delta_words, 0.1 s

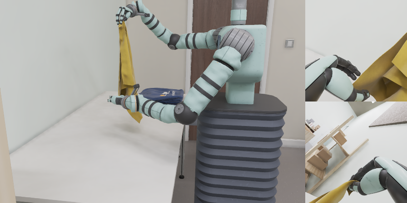R -158 -25 1428, -31 79 -54, -38 -62 -69, 0, tips 11 35 104, 18 38 104, 3 38 105. L -176 346 1393, -5 17 98, 100 0 5, 33, tips 13 -16 105, 18 -62 105, 3 -62 105. Base. Camera 1359, 0 25 97, 100 0 0

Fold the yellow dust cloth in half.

R right 0t508539473i496476483m502486490 L close 8t500497500i500505500m500505500 B500500500
